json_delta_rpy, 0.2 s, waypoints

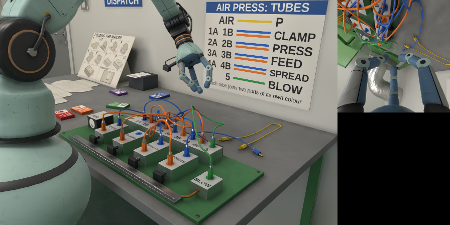R 460 -174 169, -33 -55 -77, 90 -43 -7, 26, tips 0 -21 147, 18 10 146, -18 11 147. Base. Camera -350 -575 406, 79 51 -34, 54 -84 0

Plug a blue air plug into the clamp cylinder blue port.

{"arm": {"position": {"x": 4.7, "y": -44.5, "z": 0.0}, "rotation": {"roll": 6.5, "pitch": 10.5, "yaw": 12.8}, "thumb": {"thumb_x": 0.0, "thumb_y": -0.2, "thumb_z": 0.1}, "index": {"index_x": -0.8, "index_y": -0.2, "index_z": 0.4}, "middle": {"middle_x": -0.2, "middle_y": 0.0, "middle_z": 0.0}}, "base": {"forward": 0.2, "left": 0.1, "turn_left": 0.0}}
